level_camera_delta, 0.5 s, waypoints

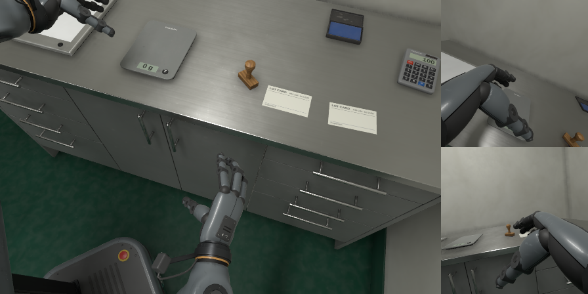R -21 552 224, -34 50 80, 67 -48 58, 96, tips 17 -13 122, 29 106 123, 6 107 125, -18 107 121. L -244 410 560, 79 57 23, 27 2 -96, 96, tips 17 13 122, 29 -106 124, 6 -107 125, -18 -107 121. Camera 1546, 1 87 48, 100 -2 0

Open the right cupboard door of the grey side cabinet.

R501504500500502510500t500500500r500500500 L500500500
